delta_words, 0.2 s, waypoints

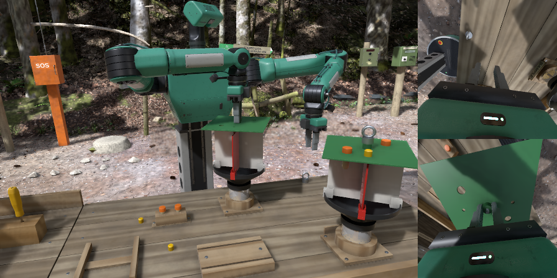R 93 235 997, 0 100 0, 31 0 95, 21. L 397 381 1087, 0 100 0, 26 0 -97, 32. Base. Camera 1368, -1 29 96, 100 4 0

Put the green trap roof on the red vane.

R down 16 tipaway 0 close 21 L right 0 tipaway 0 B500500501
